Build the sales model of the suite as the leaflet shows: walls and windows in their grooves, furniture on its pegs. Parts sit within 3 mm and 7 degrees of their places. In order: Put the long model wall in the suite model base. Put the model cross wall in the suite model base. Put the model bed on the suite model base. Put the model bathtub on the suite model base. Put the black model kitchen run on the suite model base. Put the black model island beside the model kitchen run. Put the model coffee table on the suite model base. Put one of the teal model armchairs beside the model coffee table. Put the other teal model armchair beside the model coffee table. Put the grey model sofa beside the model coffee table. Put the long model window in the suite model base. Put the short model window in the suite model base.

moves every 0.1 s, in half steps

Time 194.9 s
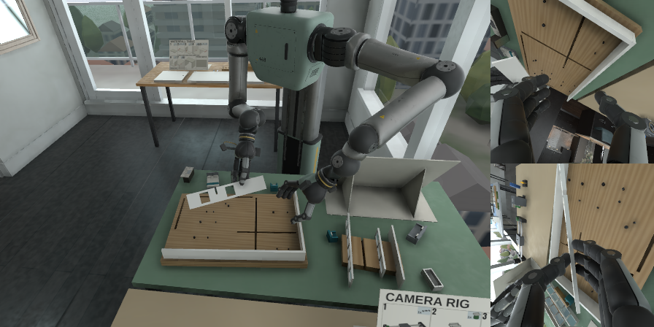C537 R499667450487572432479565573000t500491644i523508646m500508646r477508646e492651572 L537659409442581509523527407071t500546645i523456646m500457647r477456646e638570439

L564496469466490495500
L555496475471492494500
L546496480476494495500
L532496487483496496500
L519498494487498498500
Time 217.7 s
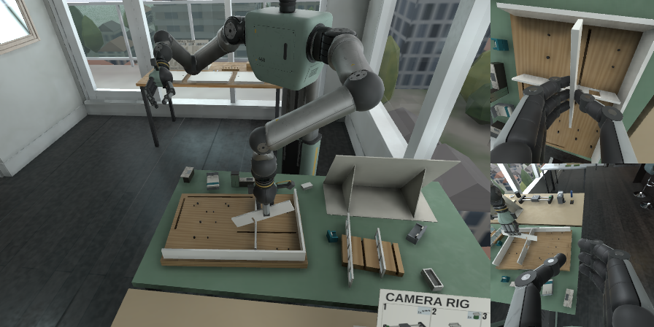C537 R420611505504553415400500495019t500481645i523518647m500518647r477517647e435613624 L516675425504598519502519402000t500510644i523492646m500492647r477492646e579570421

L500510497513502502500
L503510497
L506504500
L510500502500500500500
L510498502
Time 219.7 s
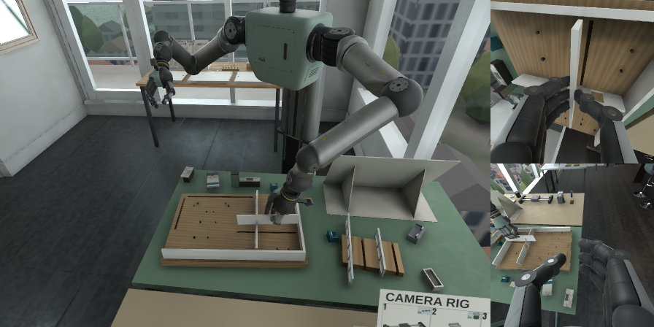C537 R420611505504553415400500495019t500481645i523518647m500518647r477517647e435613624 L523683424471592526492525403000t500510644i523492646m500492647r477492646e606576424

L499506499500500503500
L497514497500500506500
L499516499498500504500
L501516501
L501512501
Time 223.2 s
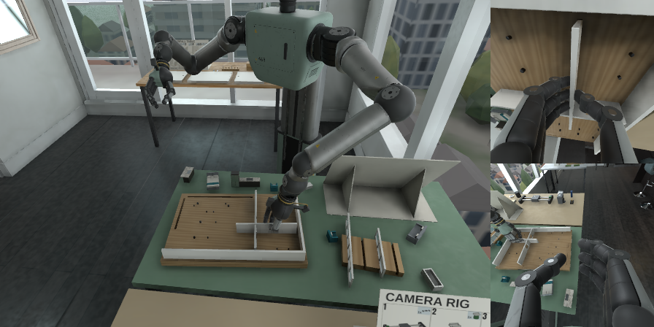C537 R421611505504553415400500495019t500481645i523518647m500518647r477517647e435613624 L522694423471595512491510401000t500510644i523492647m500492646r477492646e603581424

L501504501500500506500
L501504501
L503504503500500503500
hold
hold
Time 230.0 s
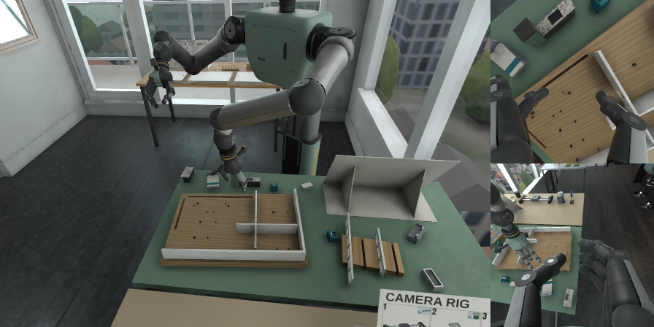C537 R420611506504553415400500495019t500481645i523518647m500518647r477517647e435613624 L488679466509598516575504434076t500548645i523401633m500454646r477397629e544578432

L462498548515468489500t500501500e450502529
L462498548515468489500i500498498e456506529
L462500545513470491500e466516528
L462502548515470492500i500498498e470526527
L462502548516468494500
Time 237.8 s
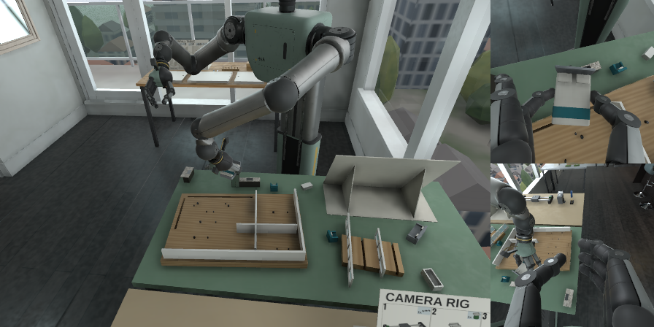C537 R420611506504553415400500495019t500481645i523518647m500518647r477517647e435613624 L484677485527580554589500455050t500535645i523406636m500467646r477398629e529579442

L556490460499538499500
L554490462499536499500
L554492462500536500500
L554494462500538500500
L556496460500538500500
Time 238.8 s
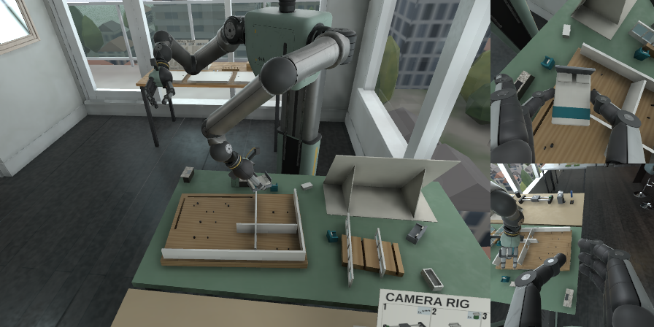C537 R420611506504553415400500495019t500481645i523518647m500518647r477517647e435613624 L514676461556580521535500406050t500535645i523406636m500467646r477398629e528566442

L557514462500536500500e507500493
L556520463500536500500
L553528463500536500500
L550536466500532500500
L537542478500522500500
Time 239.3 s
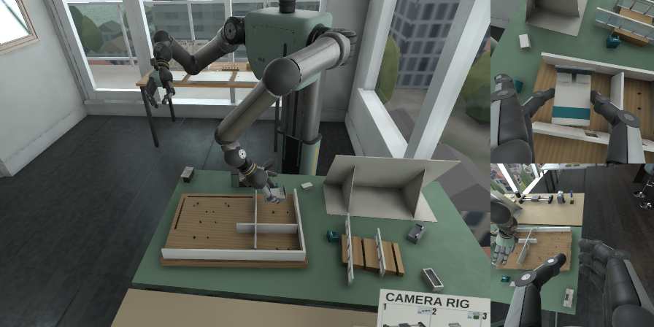C537 R420611505504553415400500495019t500481645i523518647m500518647r477517647e435613624 L527682451560580504506500400050t500535645i523406636m500467646r477398629e530567441

L522542488500514500500e496538504
L512538495e500542503
L504530499499502501500e500536503
L503520500e500524503
L503514500
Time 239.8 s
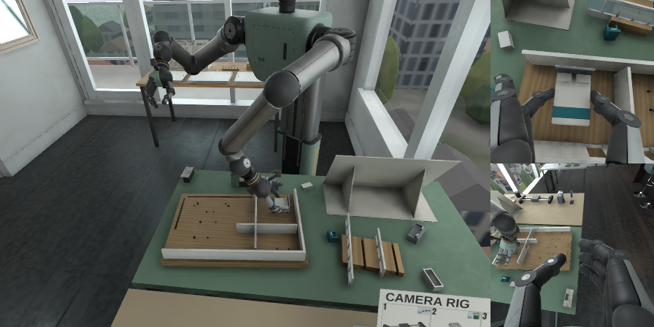C537 R420611505504553415400500495019t500481645i523518647m500518647r477517647e435613624 L531693448560580498497500400050t500535645i523406636m500467646r477398629e530576441

L503508500
L504504502
L503502500
hold
hold
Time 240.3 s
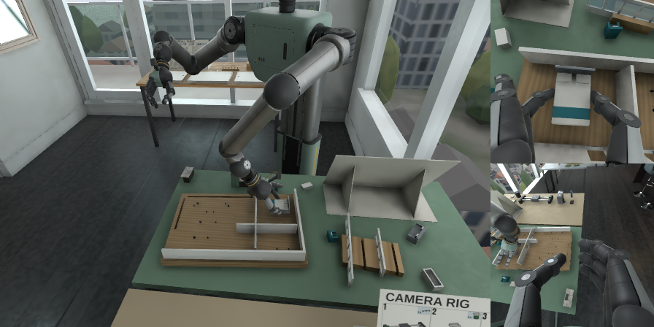C537 R420611506504553415400500495019t500481645i523518647m500518647r477517647e435613624 L531695448560580498497500400050t500535645i523406636m500467646r477398629e530577441

hold
hold
L511496501501500501500
L518494502501500504500
L515496502
L507500502
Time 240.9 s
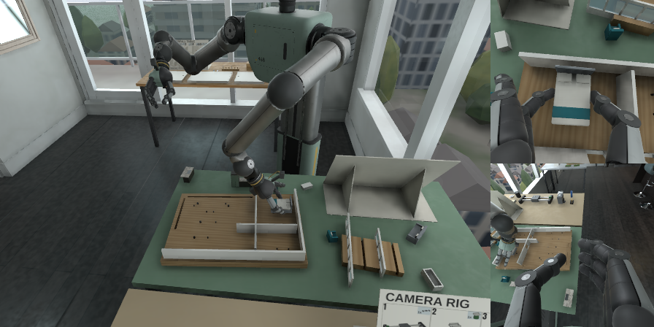C537 R420611505504553415400500495019t500481645i523518647m500518647r477517647e435613624 L533694448559581498497501400050t500535645i523406636m500467646r477398629e532576439

L501504501
L501506501
L503512500
L503518500e503524503
L504514502e506524500
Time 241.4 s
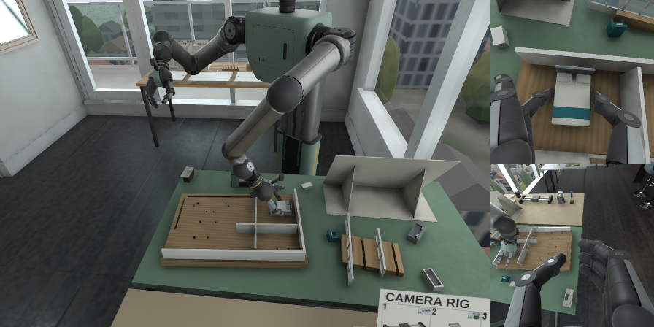C537 R420611506504553415400500495019t500481645i523518647m500518647r477517647e435613624 L533697449559581499497501400050t500535645i523406636m500467646r477398629e532579440

Le509514498
hold
L503500500
hold
hold
hold
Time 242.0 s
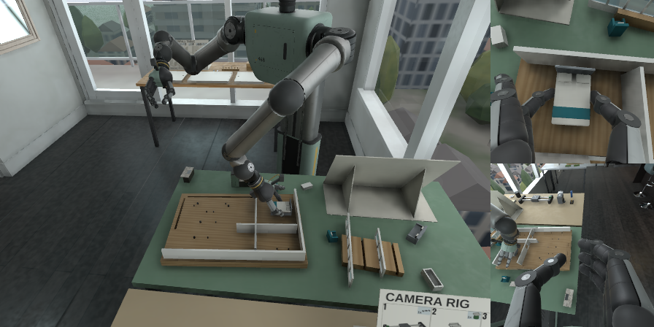C537 R420611506504553415400500495019t500481645i523518647m500518647r477517647e435613624 L533698449559581499497501400050t500535645i523406636m500467646r477398629e533581439

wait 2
L501500499500502500500
L501504499
L503508500
L503508500
L503508500
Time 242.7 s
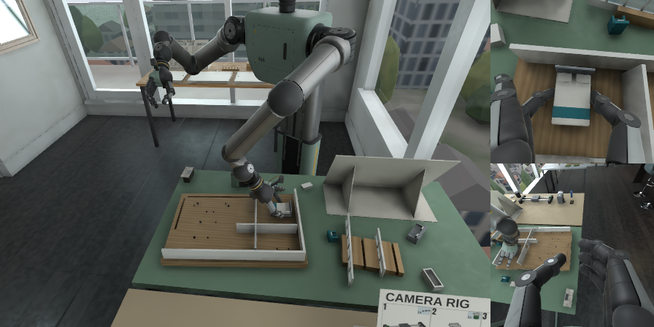C537 R420611506504553415400500495019t500481645i523518647m500518647r477517647e435613624 L533700448559581498496501400050t500535645i523406636m500467646r477398629e533582440

L503508500
L503508500
L503506500
hold
hold
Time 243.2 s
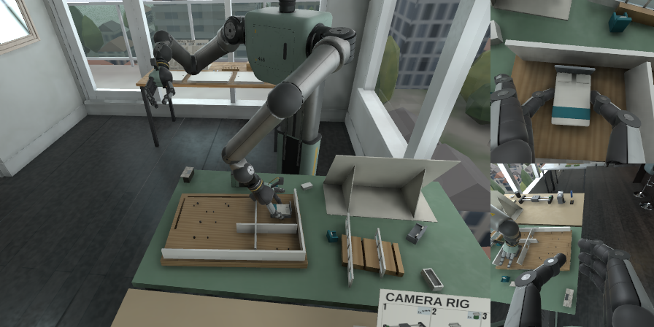C537 R420611506504553415400500495019t500481645i523518647m500518647r477517647e435613624 L533701448559581498496500400050t500535645i523406636m500467646r477398629e533584441

Lt500491499i500498499m500514498
Lt500499500i500499500m500501500
Lt500501500m500499500
hold
Lt500501500
Lt500501500m500499500
Lt500505500m500496500
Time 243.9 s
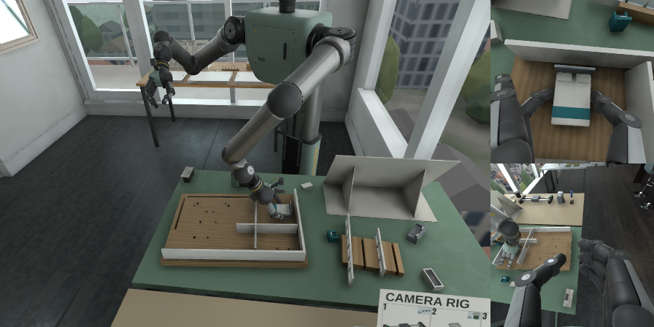C537 R420611506504553415400500495019t500481645i523518647m500518647r477517647e435613624 L533701448559581498496501400055t500537645i523406637m500465647r477398629e533584441

Lt500509500i500495496m500492500
Lt500510500m500493500
Lt500509500m500496500
Lt500502500i500496496
Lt500499500i500496496
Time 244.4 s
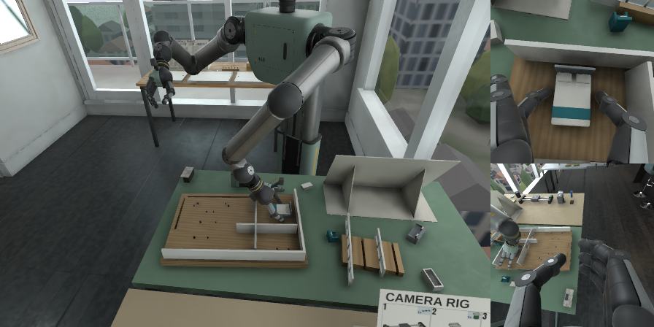C537 R420611506504553415400500495019t500481645i523518647m500518647r477517647e435613624 L533702448559581498496501400071t500546645i523402633m500458647r477398629e533584441

Lt500497500
hold
L503498500
Li500496497
L503492500
L503484500
L501478501i500496496
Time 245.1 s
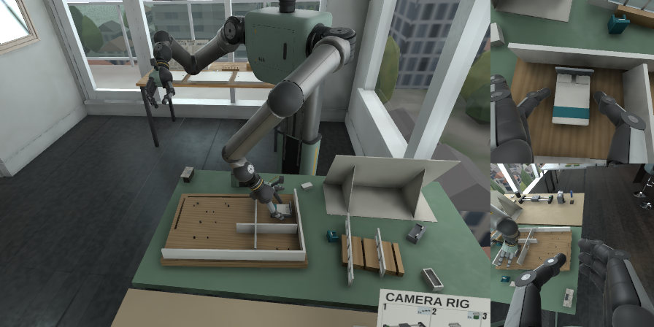C537 R420611506504553415400500495019t500481645i523518647m500518647r477517647e435613624 L533700448559581498496501400069t500544645i523401632m500458647r477398629e533582440

L501476501
L503480500i500496497
Li500498498
L503496500i500496496
Li500498498
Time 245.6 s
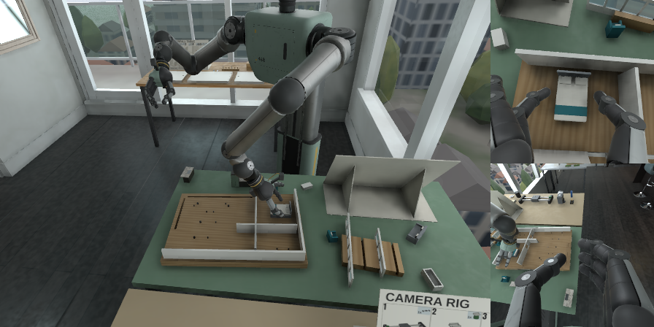C537 R420611506504553415400500495019t500481645i523518647m500518647r477517647e435613624 L533696448559581498496501400069t500544645i523399630m500458647r477398629e534580439

hold
L507492499t500503500m500496500
L516478494t500507500m500493500
L532466482500498503500t500508500m500492500
L551460470501498504500m500494500
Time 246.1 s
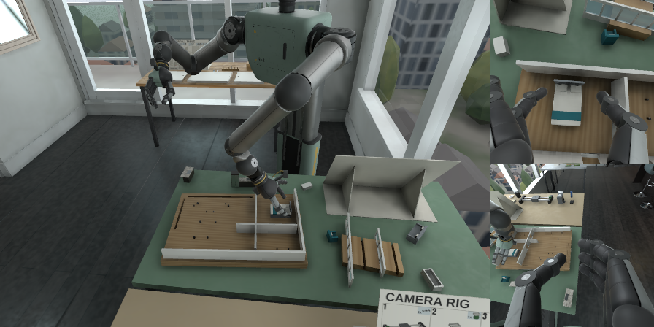C537 R420611506504553415400500495019t500481645i523518647m500518647r477517647e435613624 L536692446558581498496500400079t500549645i523397629m500452647r477398629e537576436

L570462461501498507500t500504500
L582466453502498509500e583450455
L590468448502496509500e599454457
L590472448501496507500e617478462
L590478451501498507500
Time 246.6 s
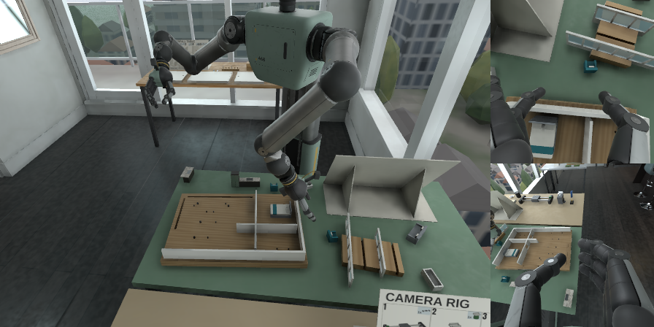C537 R420611505504553415400500495019t500481645i523518647m500518647r477517647e435613624 L560682432551586501499502400085t500552645i523397629m500449647r477398629e564564423

L592480450502498509500e621484482
L592482447502496509500e629494491
L593486448501496507500e633506501
L593486448501498507500e621506512
L592490449501498507500e612508520
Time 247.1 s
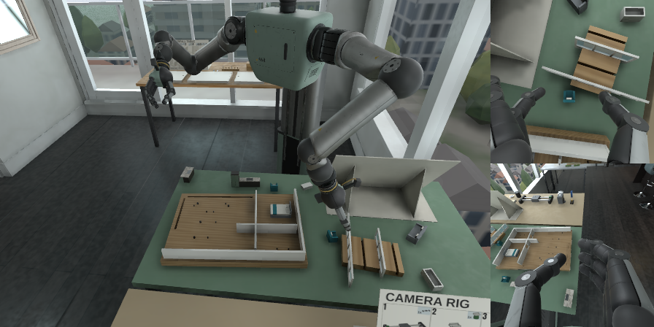C537 R421611505504553415400500495019t500481645i523518647m500518647r477517647e435613624 L582679418544589504501504400086t500552645i523397629m500449647r477398629e600563422

L590492448501496507500e606508525
Re499498499 L590494448501496507500e599516532
L592494447500498508500e587514537
L596498448500498508500e576516536
L592500449500496508500e559518533
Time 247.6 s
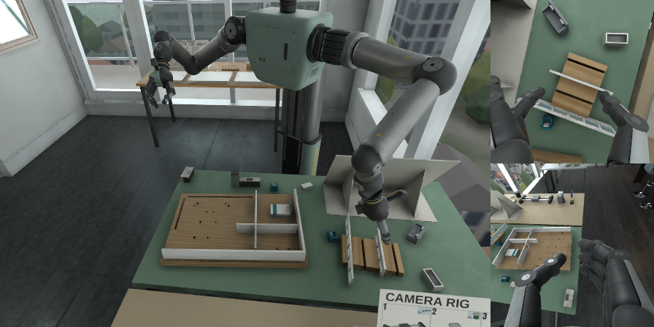C537 R421611505504553415400500495019t500481645i523518647m500518647r477517647e435613624 L609678401536593506504505400086t500552645i523397629m500449647r477398629e627566431

L592504450501496507500e544518528
L593508448501498507500
L590512448498498507500
L590518448498496507500
L588526451498496507500
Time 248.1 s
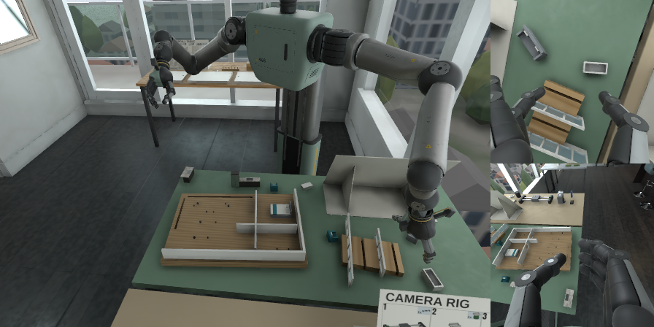C537 R421611505504553415400500495019t500481645i523518647m500518647r477517647e435613624 L633682386528595509507507401086t500552645i523397629m500449647r477398629e634570436

L579536453498498507500e476530489
L567548461498500507500e464540481
L554556473
L528552483499500501500
L509540495
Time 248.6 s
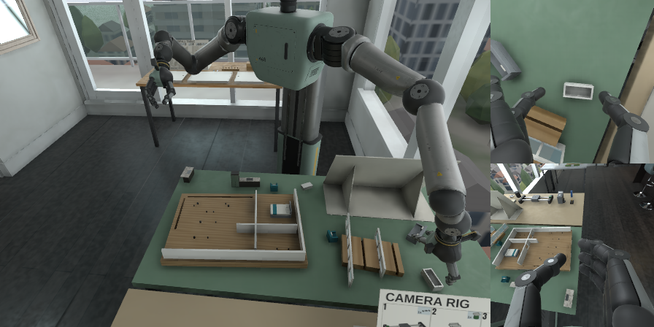C537 R421611505504553415400500495019t500481645i523518647m500518647r477517647e435613624 L646695378524597510508508401086t500552645i523397629m500449647r477398629e625580431

L501528501
L500516503
L503512503
L501508501
L500504503
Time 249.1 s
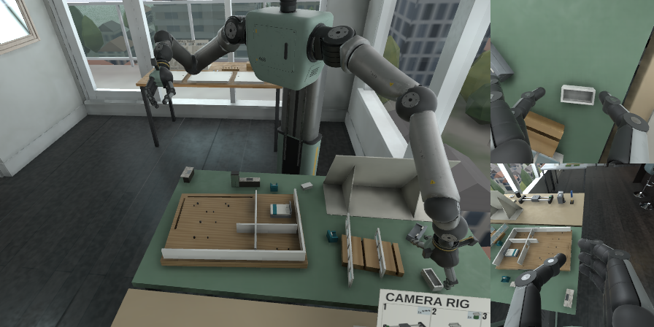C537 R421611505504553415400500495019t500481645i523518647m500518647r477517647e435613624 L647701378524597509508507401086t500552645i523397629m500449647r477398629e621585431

L499500501499500501500
hold
hold
hold
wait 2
L497498506
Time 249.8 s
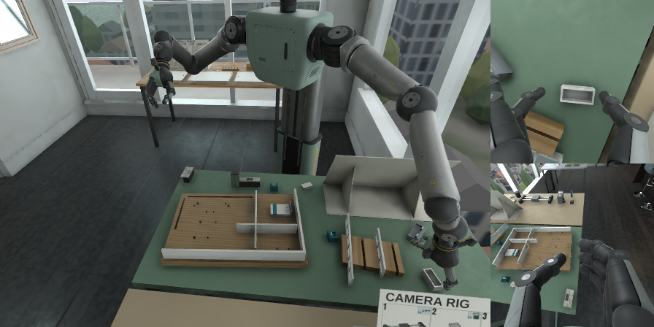C537 R421611505504553415400500495019t500481645i523518647m500518647r477517647e435613624 L647701378524597509508507401086t500552645i523397629m500449647r477398629e621585431

hold
hold
hold
L492500494t500495500m500503500
L484506488t500494500m500505500
L486520491500502500500t500495500
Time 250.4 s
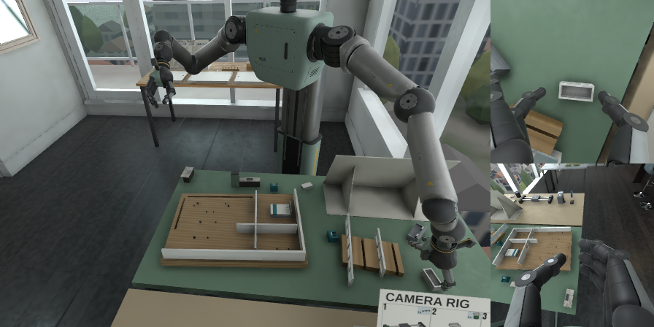C537 R421611505504553415400500495019t500481645i523518647m500518647r477517647e435613624 L645702377523597509508507401081t500549645i523397629m500451647r477398629e619586430

L493528495t500499500i500501501
L497524500t500494500i500504503m500510500r500502502
L500516503499500499500t500501500i500500501m500501500r500500499
Lt500499500m500503500
L500500503t500501500m500497500
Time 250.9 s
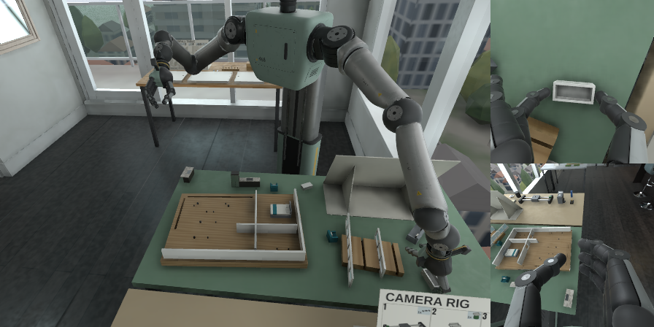C537 R421611505504553415400500495019t500481645i523518647m500518647r477517647e435613624 L644708376524597509508507401072t500547645i523399630m500457647r477400631e614593430

Lr500496496
Lr500496496
Lt500499500m500502500r500496497
Lt500495500m500506500
Lt500492500m500509500
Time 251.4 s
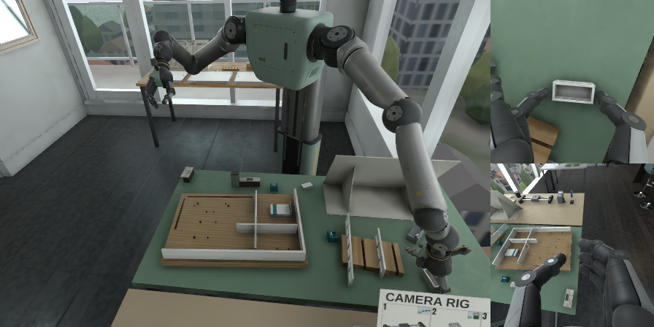C537 R421611505504553415400500495019t500481645i523518647m500518647r477517647e435613624 L644708376524597509508507401068t500545645i523398629m500459647r477398630e614593430

Lt500489500m500510500
Lt500490500m500505500
Lt500498499m500504499
Lt500493499i500504503m500515497r500503503
Lt500488498i500506505m500526494r500506505
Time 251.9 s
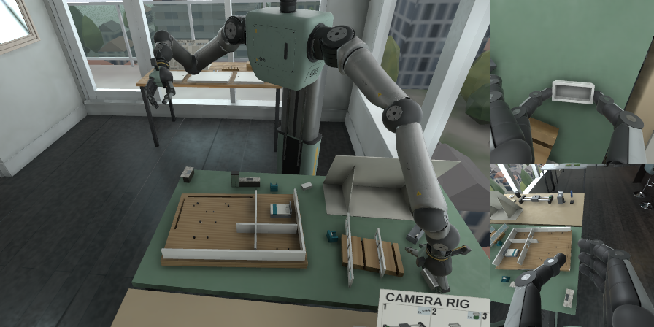C537 R421611505504553415400500495019t500481645i523518647m500518647r477517647e435613624 L644708376524597509508507401060t500540645i523399630m500463647r477398630e614593430

Lt500484497i500506505m500527493r500506505
Lt500482497i500506505m500526494r500506505
Li500507505r500506505
Li500507504r500506505
Li500507504r500506504
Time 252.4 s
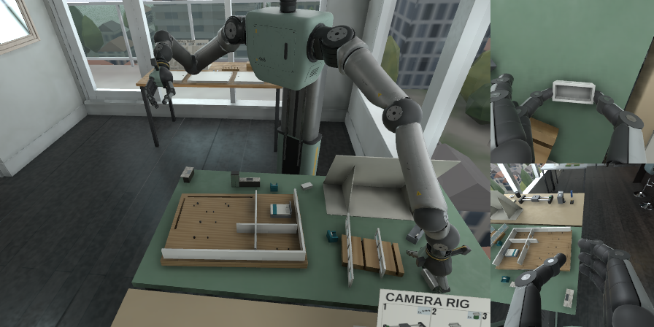C537 R421611505504553415400500495019t500481645i523518647m500518647r477517647e435613624 L644708376524597509508507401058t500540645i523410638m500465646r477408638e614593430

Li500493495r500497497
Lr500496497
Li500491494r500493495
Li500492494r500493494
Li500494495r500495496
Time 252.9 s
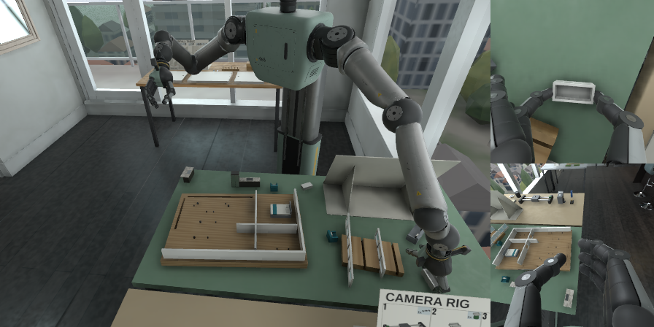C537 R421611505504553415400500495019t500481645i523518647m500518647r477517647e435613624 L644708376524597509508507401058t500540645i523401632m500465646r477403634e614593430

Li500496496r500496497
Li500497497r500495496
hold
hold
hold
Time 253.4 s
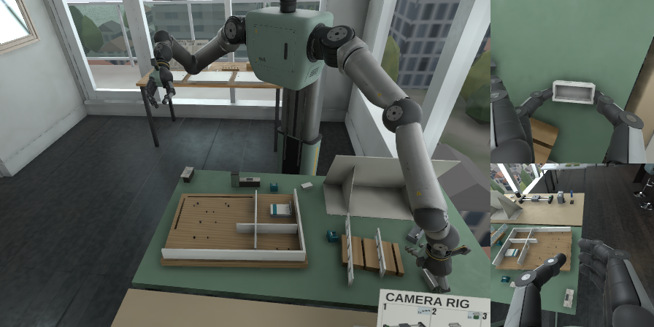C537 R421611505504553415400500495019t500481645i523518647m500518647r477517647e435613624 L644708376524597509508507401058t500540645i523397629m500465646r477397629e614593430

L500480503
L497458506500502500500
L482442510500508500500
L462434515501514501500
L438436521501524501500
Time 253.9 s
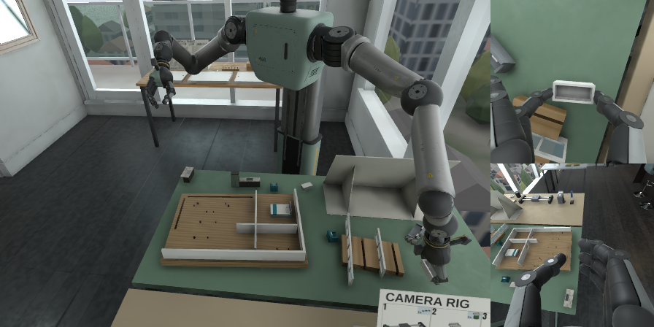C537 R421611505504553415400500495019t500481645i523518647m500518647r477517647e435613624 L638695377524597506499507400058t500540645i523397628m500465646r477396628e623580431

L419446524501534499500
L412460525501536499500
L409468525501536501500
L409474525501536501500
L412480525503536500500
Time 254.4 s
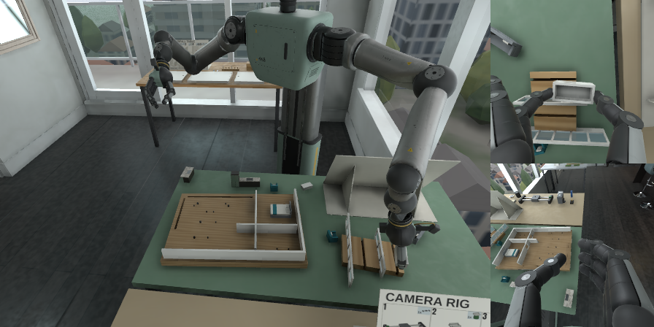C537 R421611505504553415400500495019t500481645i523518647m500518647r477517647e435613624 L616686383526597498468507405058t500540645i523397628m500465646r477396628e631572434

L411484524503538500500
L414484524501538501500
L412486525501536501500
L412490525500536500500
L411492524500536500500
